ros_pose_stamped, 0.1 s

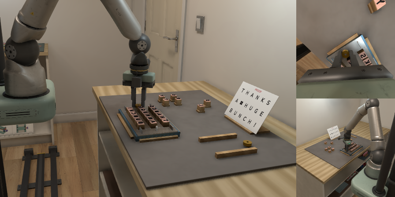R 434 -152 47, 0 0 -100, 87 -49 0, 23. Base. Camera 140 -1156 411, 30 90 -31, 95 -30 3
pose: {position: {x: 0.4345, y: -0.1521, z: 0.0467}, orientation: {x: -0.864, y: -0.503, z: -0.001, w: 0.001}}
gripper: {position: 0.0231}
base: {forward: 0.0000, left: 0.0000, turn_left: 0.000}

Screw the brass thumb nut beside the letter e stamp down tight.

pose: {position: {x: 0.4347, y: -0.1523, z: 0.0468}, orientation: {x: -0.881, y: -0.472, z: -0.001, w: 0.001}}
gripper: {position: 0.0381}
base: {forward: 0.0000, left: 0.0001, turn_left: 0.000}
